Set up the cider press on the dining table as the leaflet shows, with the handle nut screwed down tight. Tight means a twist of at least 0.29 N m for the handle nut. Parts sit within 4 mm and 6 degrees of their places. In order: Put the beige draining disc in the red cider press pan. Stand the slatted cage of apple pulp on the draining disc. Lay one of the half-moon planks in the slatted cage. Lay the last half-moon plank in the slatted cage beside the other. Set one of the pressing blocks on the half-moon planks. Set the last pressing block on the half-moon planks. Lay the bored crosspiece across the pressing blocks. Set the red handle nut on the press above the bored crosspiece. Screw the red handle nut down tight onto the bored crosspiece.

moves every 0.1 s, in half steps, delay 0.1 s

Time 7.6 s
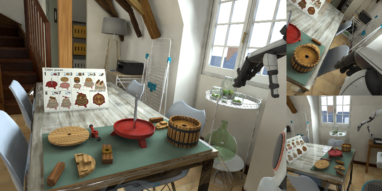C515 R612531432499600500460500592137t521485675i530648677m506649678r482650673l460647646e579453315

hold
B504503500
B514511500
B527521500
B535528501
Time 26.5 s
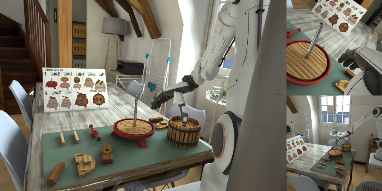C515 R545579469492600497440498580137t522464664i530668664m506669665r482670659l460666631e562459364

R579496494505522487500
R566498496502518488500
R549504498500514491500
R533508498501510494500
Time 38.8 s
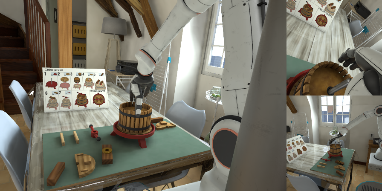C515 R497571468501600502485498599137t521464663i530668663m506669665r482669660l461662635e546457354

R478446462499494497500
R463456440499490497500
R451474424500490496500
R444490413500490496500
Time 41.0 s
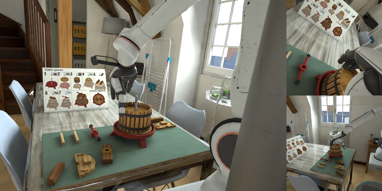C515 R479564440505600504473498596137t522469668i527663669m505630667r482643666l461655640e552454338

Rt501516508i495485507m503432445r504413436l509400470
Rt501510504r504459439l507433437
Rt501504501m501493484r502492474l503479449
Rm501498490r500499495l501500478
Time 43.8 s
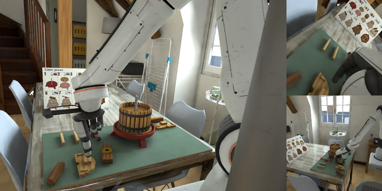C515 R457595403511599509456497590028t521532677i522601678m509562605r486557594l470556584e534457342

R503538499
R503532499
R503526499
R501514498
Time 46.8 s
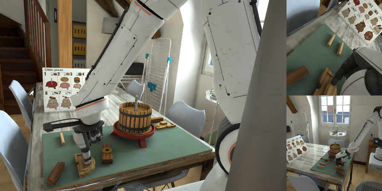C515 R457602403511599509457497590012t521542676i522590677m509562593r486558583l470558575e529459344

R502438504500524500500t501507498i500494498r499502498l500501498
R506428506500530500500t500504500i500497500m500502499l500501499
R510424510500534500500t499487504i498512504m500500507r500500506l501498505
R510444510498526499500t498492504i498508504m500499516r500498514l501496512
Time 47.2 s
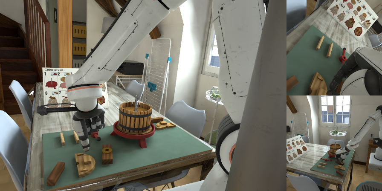C515 R457589404511599508474495597000t523556673i524578674m509563590r486560581l469559573e536456341

R506474506t499497503i499504503r500498512
Rt500504501i500497501
Rt500506500i500495500
R503498499500500500500t500506500i501494500
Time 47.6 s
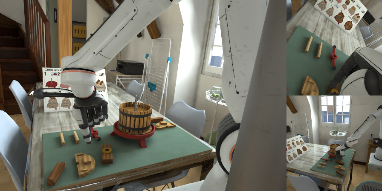C515 R458584405512599506482496598002t521550677i522585679m509562605r486557594l470555584e536456340

Rt500505500i501494500
Rt500505500i501494500
R499502497500494500500t500492500i499506500
R495506493500486500500t500486500i498513499
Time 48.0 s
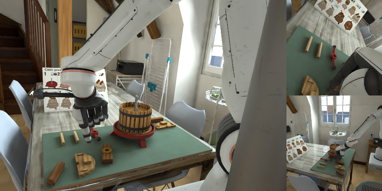C515 R458584405512599506482496598000t521557677i523578679m509562605r486557594l470555584e537456340

R494516490500478500500t500481500i498520501
R495532493500472500500t500483500i499517500
R498538495500474500500
R502534497499480502500
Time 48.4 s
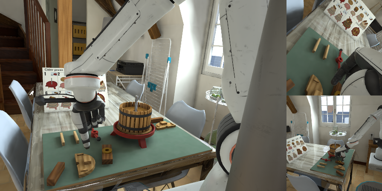C515 R456589404512599508465497594025t521535677i521599679m509562606r486557594l470555584e536456341

R503520499499486502500
R504508500
hold
hold
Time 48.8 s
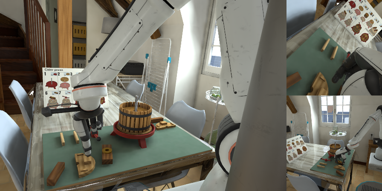C515 R456593403511599509458497590029t521532677i521601678m509562606r486557594l470555584e535456341

hold
R503514499
R503528499502500501500
R503538499
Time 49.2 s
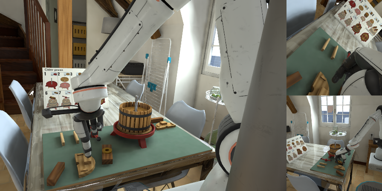C515 R457596403511599509458497591029t521532677i521601678m509562606r486557594l470555584e533457342

R501536498
R501532498
R502524501
R503514499
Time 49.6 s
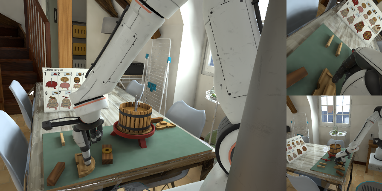C515 R456603403511599509458496590029t521532677i521601678m509562606r486557594l470555584e528459345

R503504499
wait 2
Rt501505500i500496500
Rt501506500i500494500
Rt501506500i500494500
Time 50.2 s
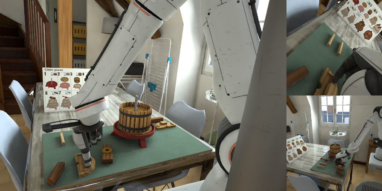C515 R456604403511599509458496590026t521534677i522599678m509562605r486557594l470555584e527459345

Rt500506500i500494500
Rt500505500i500499500
Rt500505500
Rt501504499i501493499r500500499
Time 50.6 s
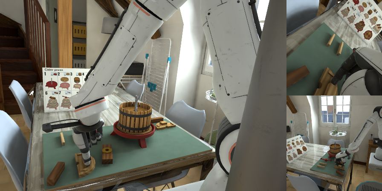C515 R456604403511599509458496590019t521539677i522596679m509562605r486557594l470555584e527459345

Rt501510497i501486497m500500496r500500496l501501497
Rt502517495i502480494m500499495l501501496
Rt502518495m500500495r500500496l501501496
Rm500500495r500500496l501501496
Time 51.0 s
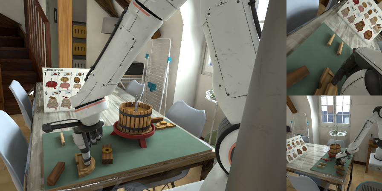C515 R456604403511599509458496590017t521540676i521593678m509562601r486557590l470556580e527459345

Ri503482495m500500496r500501496
Rm500500496r500501496l500501497
Rm500500496r500501496l500501497
Rm500500496r500501496l500501497
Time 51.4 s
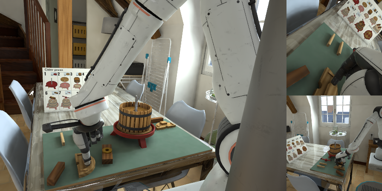C515 R456604403511599509458496590017t521540676i522593678m510562595r486558584l470558576e527459345

R502494501m500500496r500501496l500501497
R502478501502504501500m500501496
R503458502502510501500r499502498l500501498
R502440504502520501500
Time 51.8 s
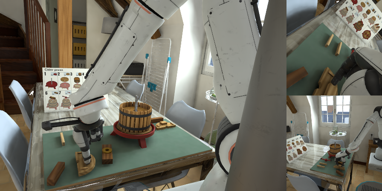C515 R457600404511599509461496592017t521540676i522593678m510563590r486559581l469559573e530458343

R505430507500530500500
R507422511498534499500
R513422514498534499500
R517424519498536499500
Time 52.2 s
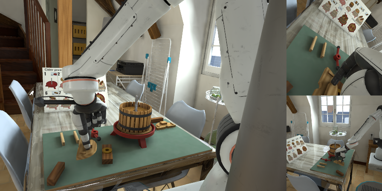C515 R458584406512599506484496599017t521540676i522593678m510563590r485560580l469559572e536456340

R523426524499536497500
R531430531499536497500
R536438539499536497500
R541446546501536498500
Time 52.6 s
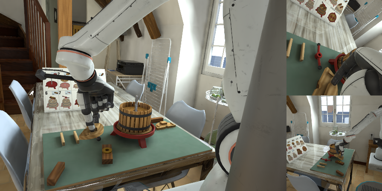C515 R464569412513599502511496599017t521540676i522593678m510563590r485560580l469559572e539455340

R545456551501536498500
R550464554499536497500
R553472557499534497500
R556480559501534498500
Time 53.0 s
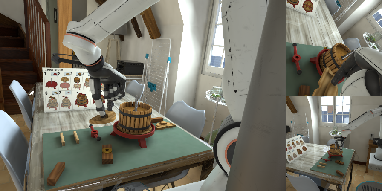C515 R473562423513599498536497593017t521540676i522593678m510563590r485560580l469559572e539456343

R558488560501536498500
R557492562501536498500
R555494561501536498500
R558494560501536498500
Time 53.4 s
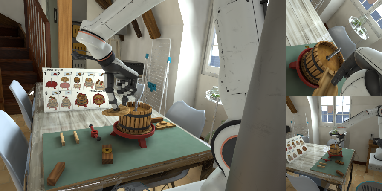C515 R485560436512599494560497580017t521540676i522593678m510563590r485560580l469559572e536458350

R558496560501536498500
R559496561501536498500
R556496559501534498500
R550498554501532498500
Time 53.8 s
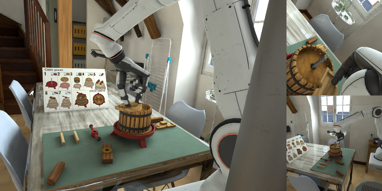C515 R497559451510599490581498559017t521540676i522593678m510563590r485560580l469559572e533461359

R543500545501528498500
R534504533501522498500
R524506523503514499500
R512504511503506499500
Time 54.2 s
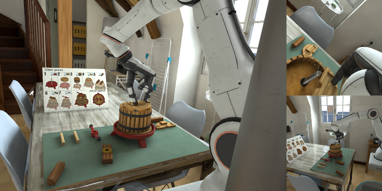C515 R503560458509599489588497547017t521540676i522593678m510563590r485560580l469559572e531465366

R503500502501502498500
hold
hold
R504498498
